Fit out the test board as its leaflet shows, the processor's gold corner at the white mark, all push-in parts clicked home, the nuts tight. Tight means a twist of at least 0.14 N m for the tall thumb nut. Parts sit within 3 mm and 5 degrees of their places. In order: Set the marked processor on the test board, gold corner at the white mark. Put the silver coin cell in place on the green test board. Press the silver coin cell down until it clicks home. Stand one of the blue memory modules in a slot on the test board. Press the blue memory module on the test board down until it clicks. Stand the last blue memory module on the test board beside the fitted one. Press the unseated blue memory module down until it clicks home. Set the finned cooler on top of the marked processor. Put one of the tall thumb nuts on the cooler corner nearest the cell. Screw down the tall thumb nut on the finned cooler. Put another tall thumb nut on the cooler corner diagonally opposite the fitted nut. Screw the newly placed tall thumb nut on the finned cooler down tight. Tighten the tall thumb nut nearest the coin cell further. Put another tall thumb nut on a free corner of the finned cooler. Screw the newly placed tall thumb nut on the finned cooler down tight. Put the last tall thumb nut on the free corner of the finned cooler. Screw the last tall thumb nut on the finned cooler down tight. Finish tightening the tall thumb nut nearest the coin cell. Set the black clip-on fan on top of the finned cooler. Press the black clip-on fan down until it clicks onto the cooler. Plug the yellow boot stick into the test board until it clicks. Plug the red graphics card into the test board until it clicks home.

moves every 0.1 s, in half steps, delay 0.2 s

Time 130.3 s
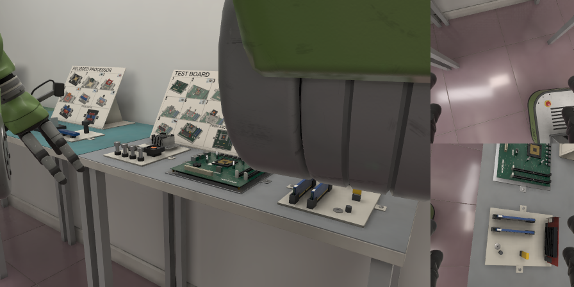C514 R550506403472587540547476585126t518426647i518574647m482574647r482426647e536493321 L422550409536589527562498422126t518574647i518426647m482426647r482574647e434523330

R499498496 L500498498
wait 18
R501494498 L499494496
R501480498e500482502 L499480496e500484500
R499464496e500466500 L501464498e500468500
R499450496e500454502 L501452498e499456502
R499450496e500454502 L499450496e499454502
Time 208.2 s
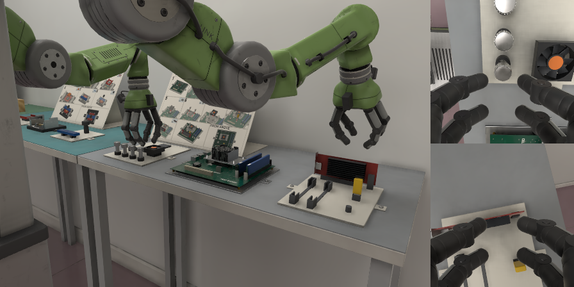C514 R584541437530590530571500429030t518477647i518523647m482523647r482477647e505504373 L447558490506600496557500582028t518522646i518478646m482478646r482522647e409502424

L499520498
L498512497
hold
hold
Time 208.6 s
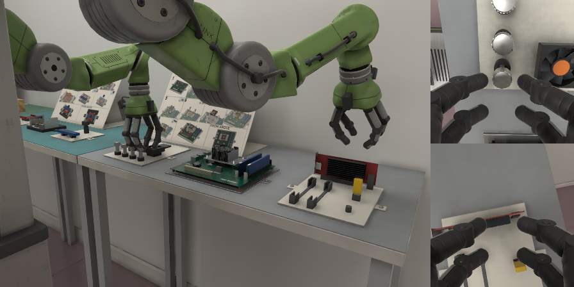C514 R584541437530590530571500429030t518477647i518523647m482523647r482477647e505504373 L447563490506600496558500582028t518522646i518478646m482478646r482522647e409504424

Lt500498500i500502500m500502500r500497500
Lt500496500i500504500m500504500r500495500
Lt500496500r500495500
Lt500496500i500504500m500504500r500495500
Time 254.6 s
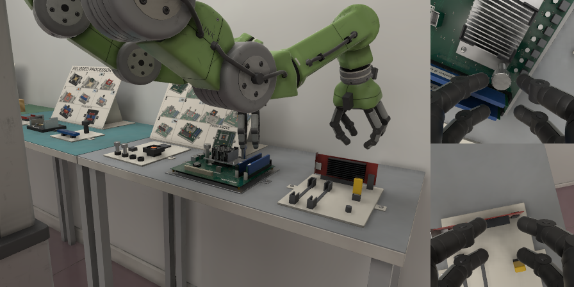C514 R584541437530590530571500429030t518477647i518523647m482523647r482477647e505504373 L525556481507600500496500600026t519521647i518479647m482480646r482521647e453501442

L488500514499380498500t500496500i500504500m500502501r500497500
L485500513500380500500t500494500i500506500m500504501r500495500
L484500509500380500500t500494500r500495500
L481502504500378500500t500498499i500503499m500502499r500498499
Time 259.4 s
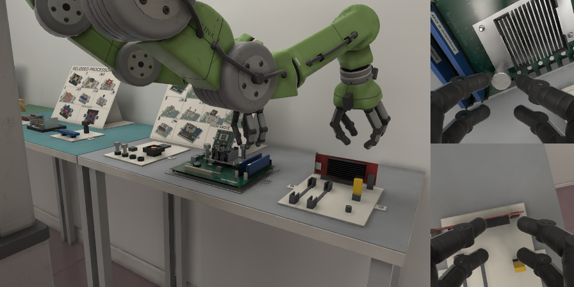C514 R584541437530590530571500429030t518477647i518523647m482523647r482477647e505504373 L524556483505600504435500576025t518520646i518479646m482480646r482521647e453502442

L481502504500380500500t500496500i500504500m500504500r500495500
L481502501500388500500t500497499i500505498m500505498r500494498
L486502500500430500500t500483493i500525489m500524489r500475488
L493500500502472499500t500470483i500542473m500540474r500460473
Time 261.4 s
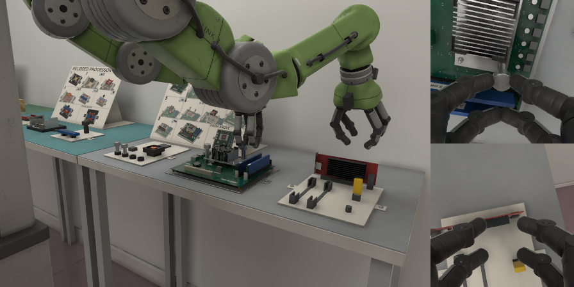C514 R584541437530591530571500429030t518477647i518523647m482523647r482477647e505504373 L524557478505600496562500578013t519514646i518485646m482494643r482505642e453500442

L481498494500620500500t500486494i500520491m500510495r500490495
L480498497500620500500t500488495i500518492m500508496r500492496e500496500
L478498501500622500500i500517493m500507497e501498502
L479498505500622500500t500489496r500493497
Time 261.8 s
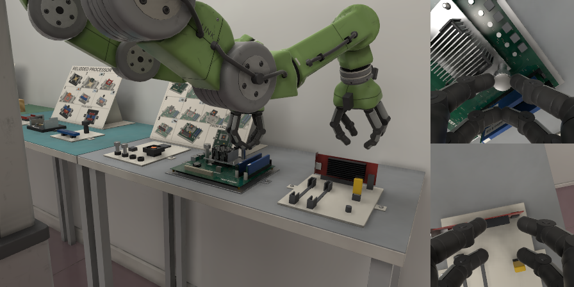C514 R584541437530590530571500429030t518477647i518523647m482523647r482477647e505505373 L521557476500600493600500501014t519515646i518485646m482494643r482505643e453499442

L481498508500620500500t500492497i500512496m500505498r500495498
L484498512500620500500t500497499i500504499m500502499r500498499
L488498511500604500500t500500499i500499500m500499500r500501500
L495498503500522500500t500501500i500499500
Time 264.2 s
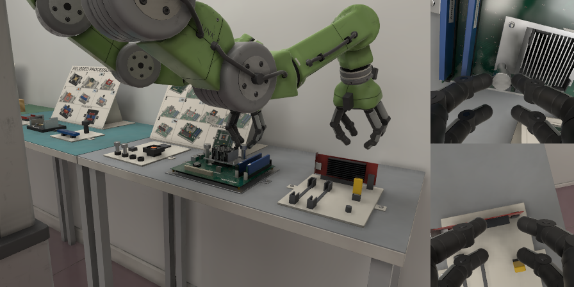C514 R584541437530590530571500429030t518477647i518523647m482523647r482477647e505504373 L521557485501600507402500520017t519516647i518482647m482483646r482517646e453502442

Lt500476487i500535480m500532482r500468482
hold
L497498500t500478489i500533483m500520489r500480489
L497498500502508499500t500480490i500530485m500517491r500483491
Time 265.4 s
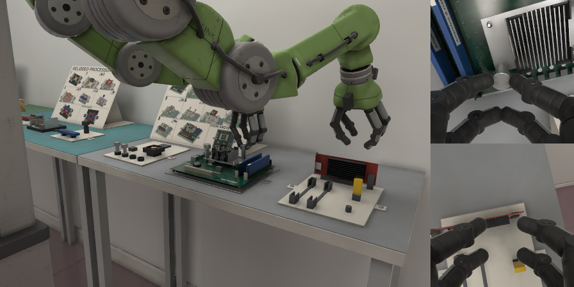C514 R584541437530591530571500429030t518477647i518523647m482523647r482477647e505504373 L525557482506600503457500590014t519514646i518484646m482494642r482505643e453502442

L494498482500620500500t500491497i500514495m500503499r500498499
L490500483500620500500t500492497i500512496m500501500r500499500
L487498485500620500500r500499500
L484498487500622500500t500493497i500511496m500499500r500499500
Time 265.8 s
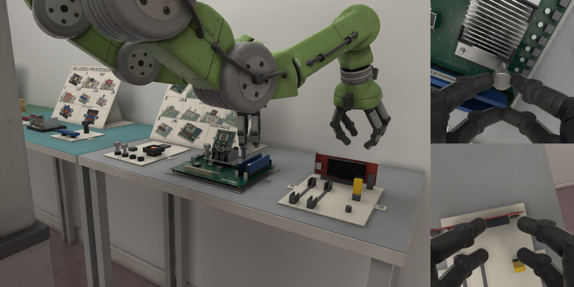C514 R584541437530591530571500429030t518477647i518523647m482523647r482477647e505504373 L525557478506600497543500590014t519514647i518484646m482494643r482507643e453501442

L481500491500622500500t500494498i500510497r500501500
L481500494500620500500i500508497m500498500r500502500
L479498498500620500500e501496502
L480498502500620500500i500509497r500501500e500496500
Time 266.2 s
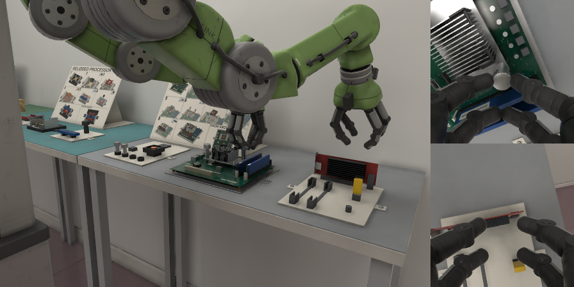C514 R584541437530590530571500429030t518477647i518523647m482523647r482477647e505504373 L522557476502600493597500522015t519515647i518484647m482492643r482508644e453499442

L480500507500620500500t500492497i500511496m500502499r500498499e501494502
L481500508500620500500t500493497i500510497m500503499r500497499
L484498512502620499500t500498499i500503499m500501500r500499500
L486498512502604499500t500501500i500499500m500498500r500502500
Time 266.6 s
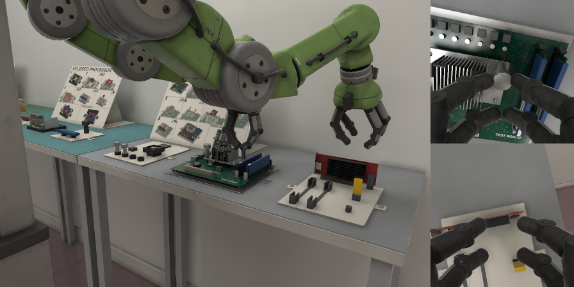C514 R584541437530590530571500429030t518477647i518523647m482523647r482477647e505504373 L518557477496600494579500439015t519515647i518484647m482492643r482507643e453499442

L495498503500522500500t500501500i500498500m500497501r500503501
L504498492498432501500t500502500i500498500m500496500r500504500
L509496489500390500500t500502500i500497500r500504501
L512494489500380500500t500504500i500495500m500496500r500505500
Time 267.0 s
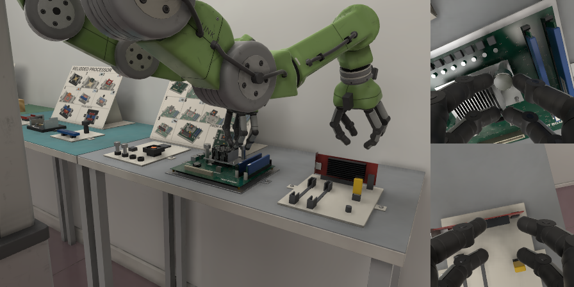C514 R584541437530590530571500429030t518477647i518523647m482523647r482477647e505504373 L517557478495600495566500425019t519517647i518482647m482490644r482510644e453498442

L513494494500380500500i500497500m500495501r500505501
L512498496500378500500m500495502r500505501
L513498501500378500500m500494502r500505502
L513498505500380500500m500495502r500505502
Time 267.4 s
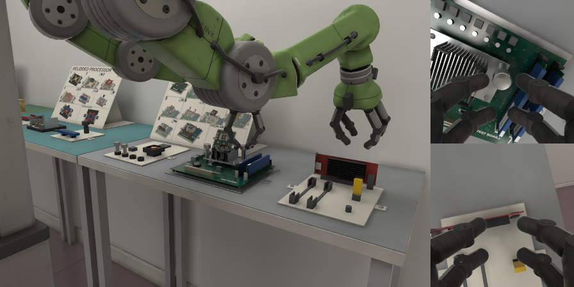C514 R584541437530590530571500429030t518477647i518523647m482523647r482477647e505504373 L521556476500600493600500504026t519521647i518479647m482485644r482515644e453500442

L511498509500380500500
L510498510499380498500m500497501r500503501
L506498513499380498500
L500500514500380500500
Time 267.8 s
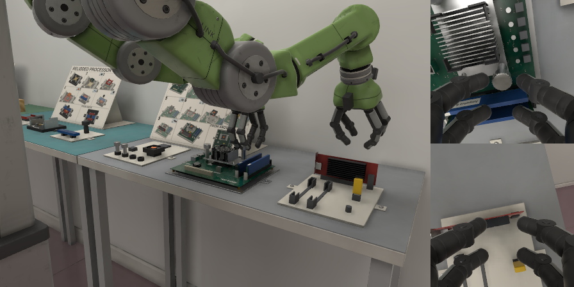C514 R584541437530591530571500429030t518477647i518523647m482523647r482477647e505504373 L524556478506600496559500580026t519521647i518479647m482480646r482520646e453501442

L499498516500378500500
L494498516500380500500
L492496516500380500500
L488498514500380500500t500496499i500503500m500502500r500497500
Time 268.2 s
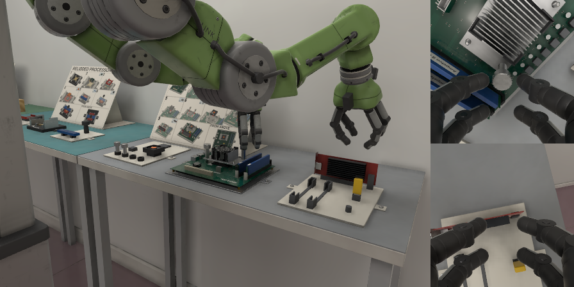C514 R584541437530590530571500429030t518477647i518523647m482523647r482477647e505504373 L525556482507600502474500597026t519521647i518479647m482479646r482521647e453502442

L485500510500378500500t500494499i500505500m500504500r500495500
L484502509500378500500t500494500i500505500
L482502506500380500500i500505500m500504500r500496500
L481502501500388500500t500497499i500506498m500505498r500494498
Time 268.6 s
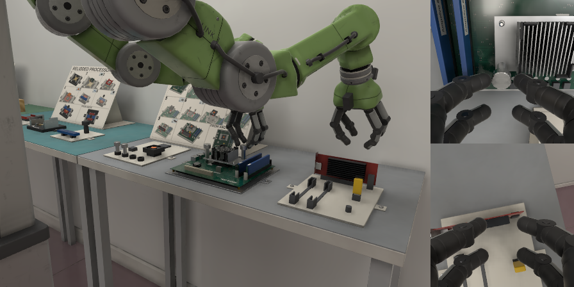C514 R584541437530590530571500429030t518477647i518523647m482523647r482477647e505504373 L523556484504600506414500551019t519517646i518482647m482482646r482518647e453502442

L487502499500430500500t500485493i500524489m500522490r500478490
L493500500500474500500t500475486i500536478m500534480r500466479
Li500535479m500528483r500472482
Lt500477488i500534481m500522488r500478487
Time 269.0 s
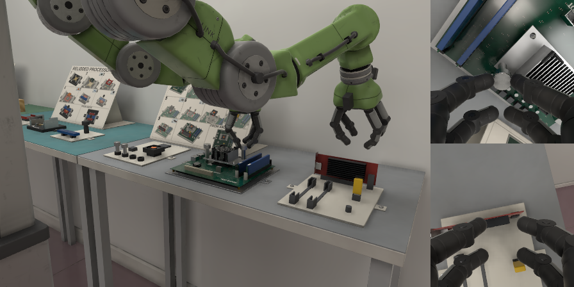C514 R584541437530590530571500429030t518477647i518523647m482523647r482477647e505504373 L520557485499600507401500488013t519514646i518485646m482494642r482505642e453502442

Lt500478489i500532483m500520489r500480489
hold
Lt500479490i500531484m500519490r500480489
L497496500t500480491i500530485m500518491r500481490
Lm500517491r500482490
Lt500481491i500528486m500516491r500483491
Lt500483492i500526488m500514493r500486493
Lt500485493i500523490m500512494r500488494
L500496500500526500500t500486494i500521491m500510495r500490495
L507496500500574500500t499487495i500520492m500509497r500491496
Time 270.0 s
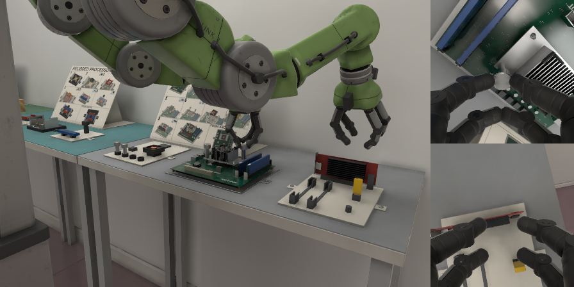C514 R584541437530590530571500429030t518477647i518523647m482523647r482477647e505504373 L520557485499600507401500488013t519514646i518485646m482494642r482505643e453502442

L512498496500608500500t499488495i500520492m500508497r500492496
L513498494500618500500i500519493m500507497
L510498490500620500500t500489495i500517493m500506497r500494497
L508498487499622498500t500490496i500515494m500504498r500496498
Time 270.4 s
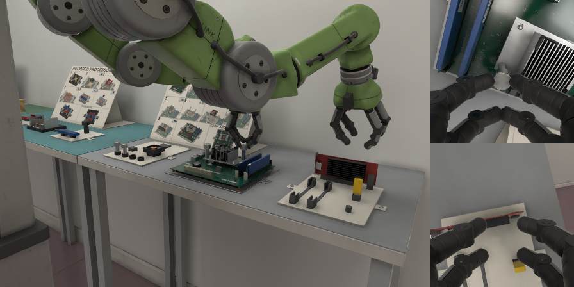C514 R584541437530590530571500429030t518477647i518523647m482523647r482477647e505504373 L522557484503600506410500544014t518514646i518484646m482494643r482505643e453502442

L504498485499622498500t500492497i500514495m500503499r500497499
L501498484500620500500i500513495m500502499r500497499
L498498484502620499500r500497499
L493498483502620499500t500493497i500512495m500502499r500498499
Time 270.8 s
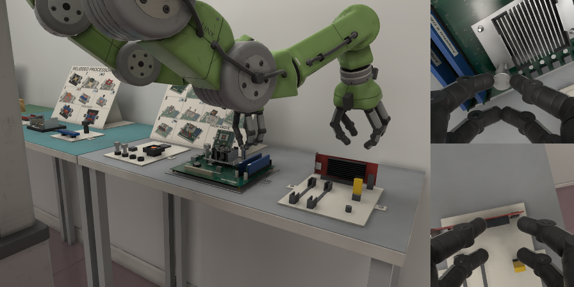C514 R584541437530591530571500429030t518477647i518523647m482523647r482477647e505504373 L525557481507600501478501598014t519514646i518484647m482493643r482506643e453501442

L490498485500620500500m500501499
L488498486500620500500i500512496
L485498489500622500500t500492497i500513496m500503499r500497499
L481498491500620500500t500490496i500516494m500505498r500495498e502498499
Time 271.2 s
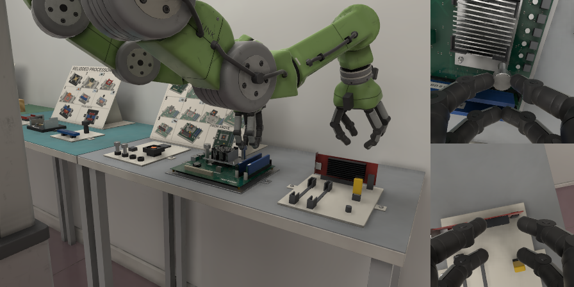C514 R584541437530590530571500429030t518477647i518523647m482523647r482477647e505504373 L524557478506600495562500578015t519515646i518484646m482493643r482506643e453500442

L479498495502620499500i500517493m500507497r500494497e503500500
L480498499502622499500i500516494m500506498
L481498504501622502500i500514494m500504498r500496498
L480496507501620502500t500491497i500514495
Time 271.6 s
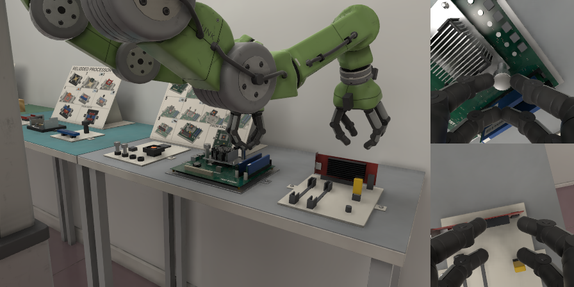C514 R584541437530590530571500429030t518477647i518523647m482523647r482477647e505504373 L521557476501600493600499501014t519515646i518484647m482493643r482506643e453500442

L483498510500620500500t500495498i500507497m500502499r500498499
L485498513500620500500t500499500i500500501m500501500r500499500
L489496513502594499500t500501500i500499500m500499500r500501500
L493498505500548500500t500501500i500498500m500498500r500502500
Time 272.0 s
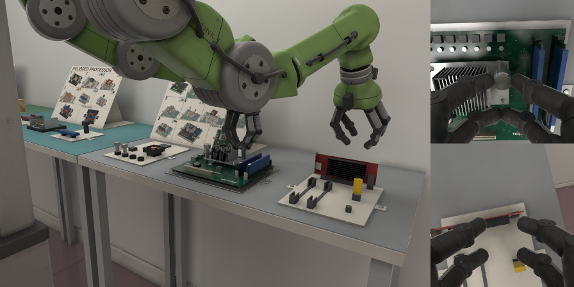C514 R584541437530590530571500429030t518477647i518523647m482523647r482477647e505504373 L517557477495600495563500423015t519515646i518484647m482493643r482506643e453497442

Lt500501499i500498499m500498500r500502500
Lt500502499i500497500m500497500r500503500
Lt500504500i500496500m500492502r500509502
Li500497500m500491502r500510502
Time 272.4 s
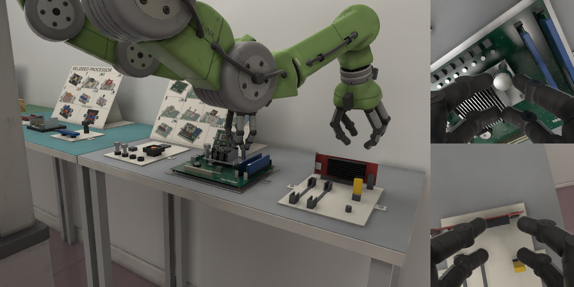C514 R584541437530590530571500429030t518477647i518523647m482523647r482477647e505504373 L517557479493600497535500406019t519518646i518482646m482491643r482508643e453497442

Lm500491502r500509502
L497500500m500494502r500506502
Lr500504501
Lm500498501
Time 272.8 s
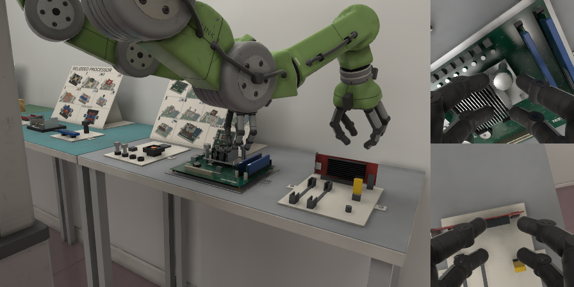C514 R584541437530590530571500429030t518477647i518523647m482523647r482477647e505504373 L517557479493600497536500407026t519521647i518479647m482482645r482518645e453497442

L496498498
hold
L498498497500494500500
L501494494498458501500
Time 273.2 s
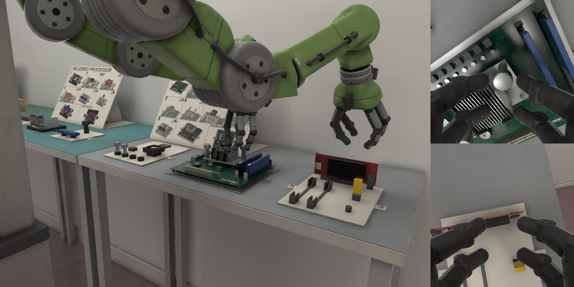C514 R584541437530590530571500429030t518477647i518523647m482523647r482477647e505504373 L516557479493600497536500407026t519521647i518479647m482480647r482520646e453497442

L506492491497418502500
L507494490497398502500
L509496491497394502500
L508498494495394503500
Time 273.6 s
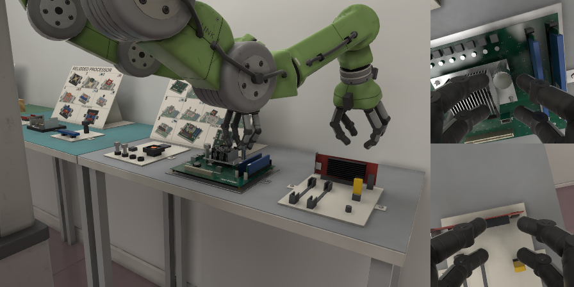C514 R584541437530590530571500429030t518477647i518523647m482523647r482477647e505504373 L518556477494600493576499435026t519521647i518479647m482480647r482521646e454497443

L512496496494396502500
L510498500494396499500
L510498503494396499500
L508498504494394499500
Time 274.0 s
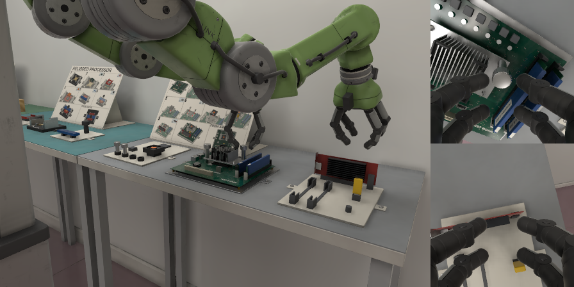C514 R584541437530590530571500429030t518477647i518523647m482523647r482477647e505504373 L521556476501599487600500507026t519521647i518479647m482479647r482521646e454498444

L509498506495394496500
L506502508497396495500
L503504510497396495500
L501502512497396495500
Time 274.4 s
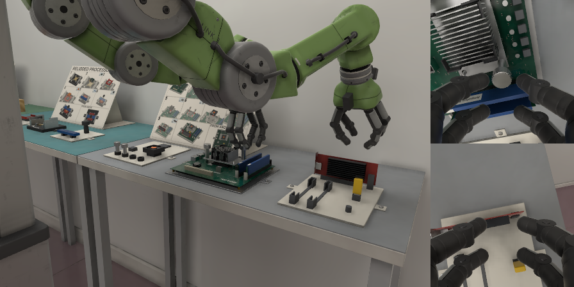C514 R584541437530590530571500429030t518477647i518523647m482523647r482477647e505504373 L524556478513598489566499575026t519521647i518479647m482479647r482521646e450503443

L500502510497402495500
L499504506498438497500
L498506501t500497500i500503500m500503500r500498500
Lt500495500i500505500m500505500r500496500
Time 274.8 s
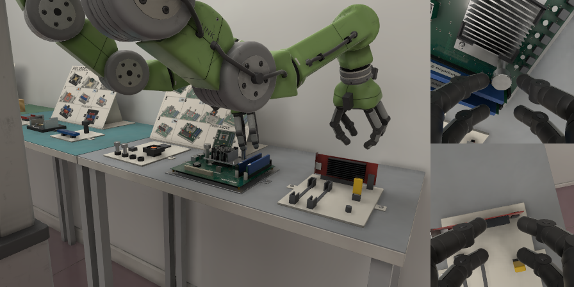C514 R584541437530590530571500429030t518477647i518523647m482523647r482477647e505504373 L525557480521598498507500600026t519521647i518479647m482479647r482521646e446507441

Lt500495500
Lt500495500i500505500m500505500r500496500
Lt500495500i500501500m500505500r500496500
Lt500499500m500505500r500496500
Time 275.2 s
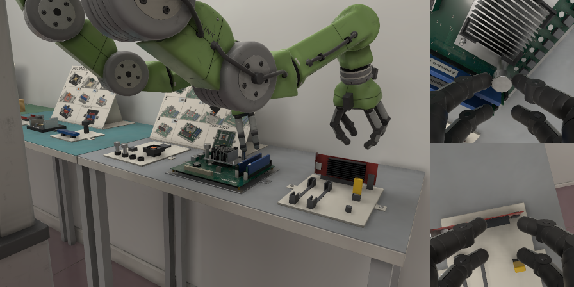C514 R584541437530591530571500429030t518477647i518523647m482523647r482477647e505504373 L525558480521598498506500600018t519516647i518482647m482484647r482517646e446507441

Li500500499m500505500r500496500
Lm500505500r500496500
Lm500505500r500496500
Lm500505500r500496500
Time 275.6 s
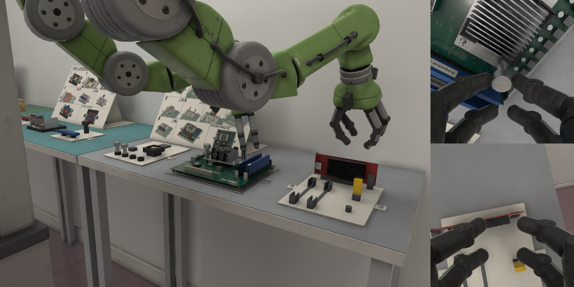C514 R584541437530590530571500429030t518477647i518523647m482523647r482477647e505504373 L525558480521598498506500600018t519516647i518482647m482490647r482512646e446507441

Lm500505500r500496500
Lr500496500
Lr500495500
Lt500491496i500511496m500512494r500489495
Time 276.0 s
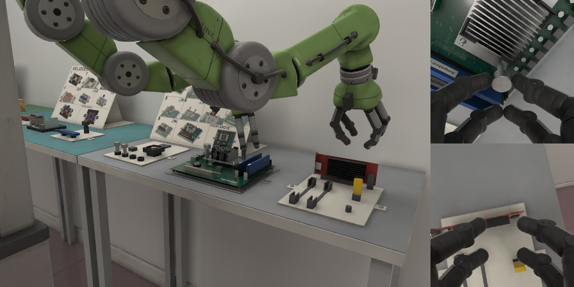C514 R584541437530590530571500429030t518477647i518523647m482523647r482477647e505504373 L525558480521598498506500600018t519516647i518482646m482494647r482508647e446507441

Lt500474487i500534482m500534476r500467478
Lt500462474i500550463m500548454r500453457
L496496498500504500500t500459469i500552455m500550446r500451449
L497496495502528499500t499460470m500550448r500451451
L497496490502556499500i500552456
L496496488500572500500t499461471r500452452
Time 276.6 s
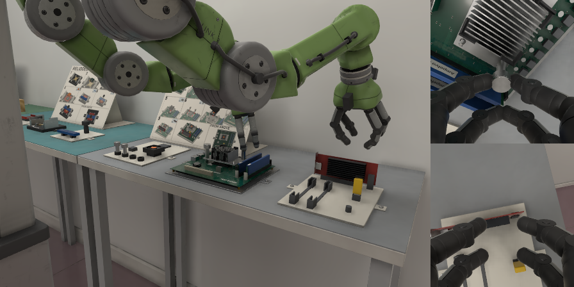C514 R584541437530591530571500429030t518477647i518523647m482523647r482477647e505504373 L525558480521598498509500600012t519513645i518484645m482497645r482505645e446507441

L496496488500574500500t500461471
L495496489500574500500
L492496489500572500500
L490496490500572500500
